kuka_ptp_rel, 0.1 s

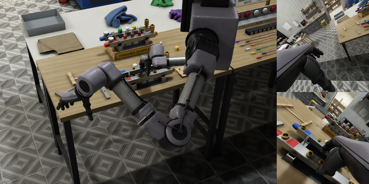R joints -25 12 110 -25 -68 70, 308 -409 94, 2 -2 -100, 55 -83 2, 44, tips 15 17 125, 23 76 125, 5 76 126, -11 41 64, -27 38 57. L joints 23 63 119 80 -86 -3, 480 400 458, 0 0 -100, -82 57 0, 96, tips 15 12 123, 26 -105 124, 5 -106 125, -16 -106 122, -40 -102 103. Torso joints 704. Base. Camera 150 1390 1335, 9 -79 -61, -99 -11 -1

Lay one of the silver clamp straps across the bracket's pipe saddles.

R: PTP_REL {A1 1.33, A2 -0.06, A3 0.96, A4 1.89, A5 0.53, A6 -5.39}
R: GRIP(43.1)
